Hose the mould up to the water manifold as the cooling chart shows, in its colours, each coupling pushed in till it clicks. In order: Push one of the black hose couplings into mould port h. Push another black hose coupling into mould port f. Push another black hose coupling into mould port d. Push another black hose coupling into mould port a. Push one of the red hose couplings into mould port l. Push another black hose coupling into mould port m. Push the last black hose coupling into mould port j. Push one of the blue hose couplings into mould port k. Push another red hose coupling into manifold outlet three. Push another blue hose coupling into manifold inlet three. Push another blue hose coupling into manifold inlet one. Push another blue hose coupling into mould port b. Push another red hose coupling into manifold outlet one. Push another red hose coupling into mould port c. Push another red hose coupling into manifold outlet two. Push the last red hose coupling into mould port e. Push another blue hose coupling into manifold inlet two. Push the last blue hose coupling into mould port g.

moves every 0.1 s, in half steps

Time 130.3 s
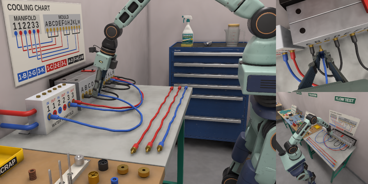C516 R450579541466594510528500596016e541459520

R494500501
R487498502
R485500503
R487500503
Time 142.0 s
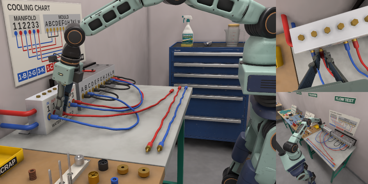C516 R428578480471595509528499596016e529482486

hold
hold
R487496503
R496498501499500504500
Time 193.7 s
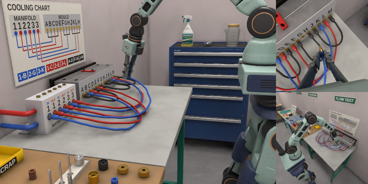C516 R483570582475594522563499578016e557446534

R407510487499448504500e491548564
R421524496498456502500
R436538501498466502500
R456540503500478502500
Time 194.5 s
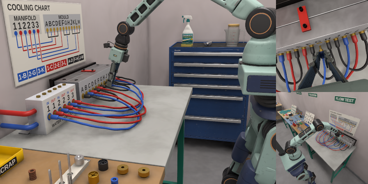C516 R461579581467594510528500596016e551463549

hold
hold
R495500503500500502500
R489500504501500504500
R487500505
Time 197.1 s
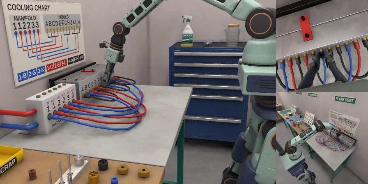C516 R455579583465593510528500596017e548467549

hold
hold
R502494500
R504482499
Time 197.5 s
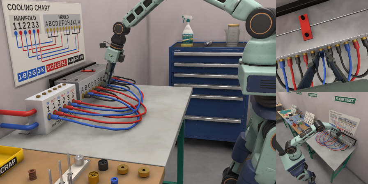C516 R456579583466594510528500596023e549467549

R509468498
R515454495
R528442491500500500540
R543434488500500500540
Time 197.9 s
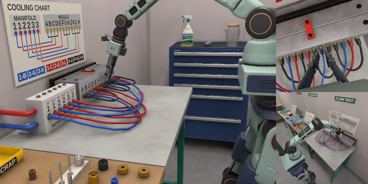C516 R459569582466593510528499596023e553459547

R556432485498500500540
R562436484498500500540
R562444484498500500540
R554456485498500498540
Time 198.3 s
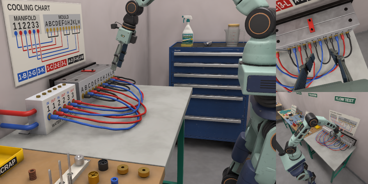C516 R473555579465593510528500596071e566444543

R541466488500500498540
R528476491500500498540
R517486495498500498539
R506494499
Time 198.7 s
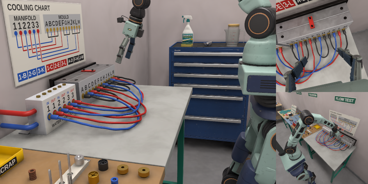C516 R480549577466593510528500596128e572438540

hold
hold
hold
hold
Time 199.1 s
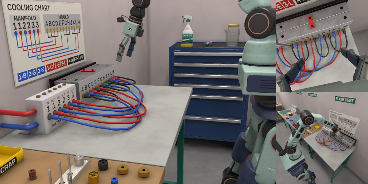C516 R480549577466594510528500596138e572438540

hold
hold
hold
hold
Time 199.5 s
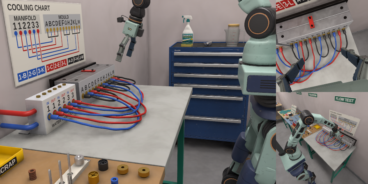C516 R480549577466594510528500596138e572438540

hold
hold
hold
hold
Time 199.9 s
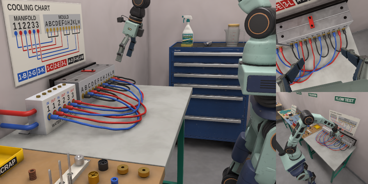C516 R480549577466594510528500596138e572438540

done
